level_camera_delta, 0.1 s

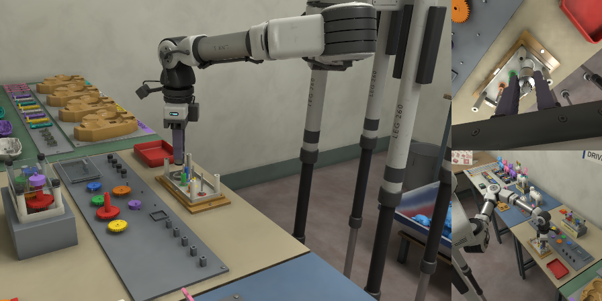R -97 382 930, 0 100 0, 6 0 100, 22. Base. Camera 457, 1 38 93, 100 -3 0

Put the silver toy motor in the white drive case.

R500516500500500500478
